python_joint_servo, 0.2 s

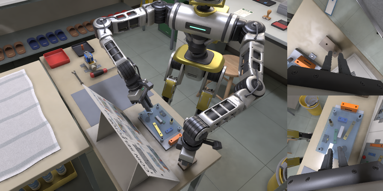R joints 85 40 -95 98 -75 60 -44, 449 -70 72, -5 48 -87, 100 8 -1, 15. L joints 75 15 -67 46 -113 93 122, 598 165 48, 0 0 -100, 100 8 0, 18. Torso joints 364. Base. Camera 1008 202 803, -61 -33 -73, -47 88 0
right.servo_j([1.485, 0.707, -1.655, 1.703, -1.304, 1.054, -0.763])
right.gripper.move(0.015)
left.servo_j([1.312, 0.265, -1.172, 0.809, -1.974, 1.625, 2.135])
left.gripper.move(0.018)
torso.move(0.364)
base.move(0.000, 0.000, 0.000)

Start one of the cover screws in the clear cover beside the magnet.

right.servo_j([1.446, 0.780, -1.641, 1.773, -1.329, 0.935, -0.660])
